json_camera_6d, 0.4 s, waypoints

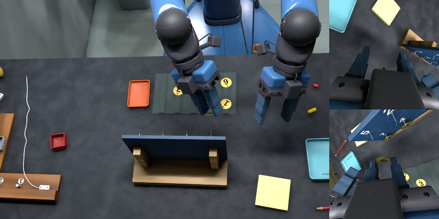R 108 -2 981, 40 77 50, -73 -5 68, 29. L 252 15 966, -10 81 57, -96 8 -28, 60. Camera 1883, -16 -42 -89
{"right": {"position": [0.108, -0.002, 0.981], "rotation": [-0.548, 0.637, -0.543, -0.734, -0.054, 0.678], "gripper": 0.029}, "left": {"position": [0.252, 0.015, 0.966], "rotation": [0.276, 0.576, -0.769, -0.956, 0.084, -0.280], "gripper": 0.060}}

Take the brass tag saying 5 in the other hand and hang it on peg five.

{"right": {"position": [0.111, 0.023, 0.978], "rotation": [-0.334, 0.506, -0.795, -0.911, 0.045, 0.411], "gripper": 0.021}, "left": {"position": [0.252, 0.015, 0.966], "rotation": [0.277, 0.577, -0.768, -0.956, 0.084, -0.281], "gripper": 0.060}}
